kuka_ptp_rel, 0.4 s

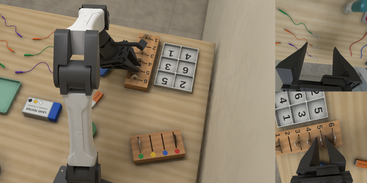R joints 16 34 86 66 119 -78, 459 -309 51, 5 -49 -87, -99 -10 0, 22. L joints 0 25 76 79 89 0, 397 296 113, -1 -2 -100, 0 100 -2, 75. Camera -87 -493 890, 47 16 -87, 32 -95 0

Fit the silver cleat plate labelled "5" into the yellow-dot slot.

R: PTP_REL {A1 0.00, A2 0.07, A3 0.12, A4 -0.05, A5 -0.09, A6 0.11}
R: GRIP(0.0)
